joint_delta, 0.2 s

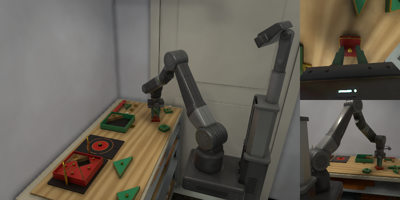R joints 36 49 76 0 54 27, 472 -382 49, 0 0 -100, -89 -45 0, 30. Torso joints 447. Base. Camera 19 1073 896, 29 -85 -43, -95 -32 0

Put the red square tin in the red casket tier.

R499499503497496503470 B500500500
